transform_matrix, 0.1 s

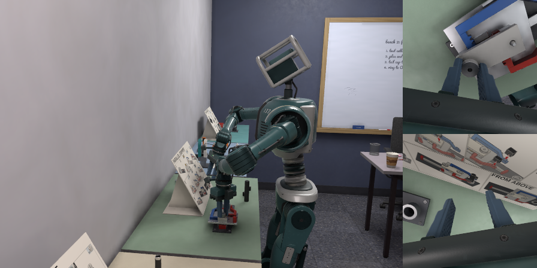R 380 -160 126, 27 7 -96, 50 -86 8, 49. L 295 201 74, 0 -1 -100, -70 -72 0, 25. Base. Camera 220 1674 703, 11 -98 -19, -99 -12 1
right matrix: 0.822 0.500 0.273 0.380 0.502 -0.862 0.066 -0.160 0.269 0.082 -0.960 0.126; gripper: 0.049
left matrix: 0.715 -0.699 -0.001 0.295 -0.699 -0.715 -0.005 0.201 0.003 0.004 -1.000 0.074; gripper: 0.025
base: 0.000 0.000 0.000

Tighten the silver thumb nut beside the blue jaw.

right matrix: 0.822 0.500 0.273 0.380 0.502 -0.862 0.067 -0.160 0.269 0.082 -0.960 0.126
left matrix: 0.716 -0.698 -0.001 0.295 -0.698 -0.716 -0.005 0.201 0.003 0.004 -1.000 0.076; gripper: 0.000
